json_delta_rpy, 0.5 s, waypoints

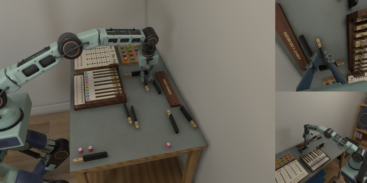R 706 186 62, 0 20 -98, -100 0 0, 23. Base. Camera 458 -790 839, 15 74 -66, 98 -21 -1

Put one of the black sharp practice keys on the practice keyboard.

{"arm": {"position": {"x": -3.2, "y": -0.5, "z": -26.2}}, "base": {"forward": 0.0, "left": 0.1, "turn_left": 0.0}}
